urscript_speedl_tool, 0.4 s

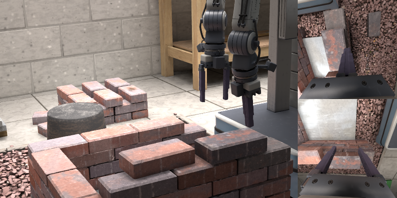R 190 451 1527, -3 100 -7, 94 5 33, 70. L 267 477 1344, 11 98 15, 42 9 -90, 0. Camera 891, -1 28 96, 100 4 0

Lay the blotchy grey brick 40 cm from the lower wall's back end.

speedl(in_tool([-0.112, -0.041, 0.084, 0.14, -0.17, -0.18]), a=5) # right
rq_move(32) # right
speedl(in_tool([-0.034, 0.036, 0.027, 0.02, 0.00, 0.01]), a=5) # left
rq_move(251) # left
